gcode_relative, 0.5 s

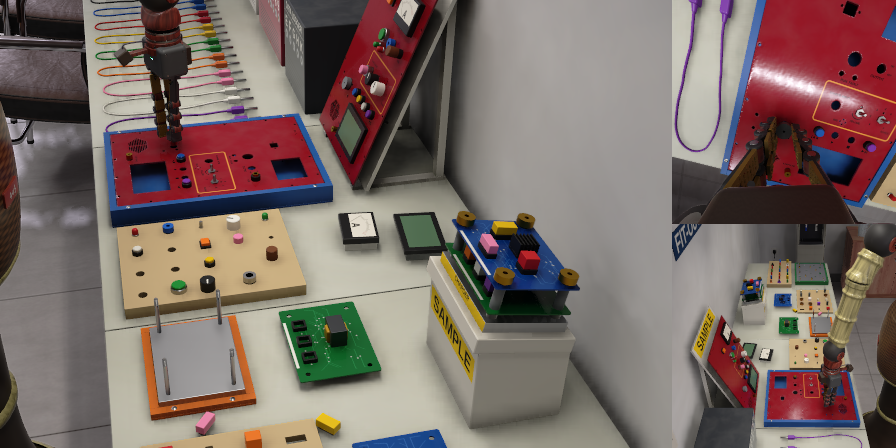R 385 379 894, 1 -1 -100, 57 -82 1, 22. Base. Camera 736 -1279 1744, -2 84 -54, 100 3 1

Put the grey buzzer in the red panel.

G91 G1 X-0.1 Y-0.8 Z-16.6 A0.0 B0.0 C0.0 S0.0
